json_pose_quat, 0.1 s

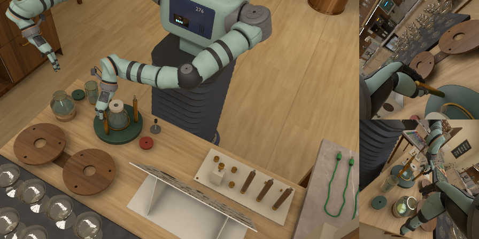R 430 -427 235, 1 0 -100, 21 98 1, 81, tips 13 -10 103, 18 89 104, 3 90 105. L 476 -133 150, -2 -2 -100, -95 -30 3, 11, tips 13 -26 106, 17 -49 106, 4 -50 106. Base. Camera 1005 438 1115, -56 -26 -79, -51 85 8
{"right": {"position": [0.430, -0.427, 0.235], "rotation": [0.003, 0.107, 0.994, 0.002], "gripper": 0.081, "thumb": [0.013, -0.010, 0.103], "index": [0.018, 0.089, 0.104], "middle": [0.003, 0.090, 0.105]}, "left": {"position": [0.476, -0.133, 0.150], "rotation": [0.016, 0.806, -0.592, -0.001], "gripper": 0.011, "thumb": [0.013, -0.026, 0.106], "index": [0.017, -0.049, 0.106], "middle": [0.004, -0.050, 0.106]}, "base": [0.000, 0.000, 0.000]}

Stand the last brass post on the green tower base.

{"left": {"position": [0.476, -0.133, 0.151], "gripper": 0.010, "thumb": [0.011, -0.020, 0.105], "index": [0.017, -0.054, 0.106], "middle": [0.004, -0.056, 0.106]}}
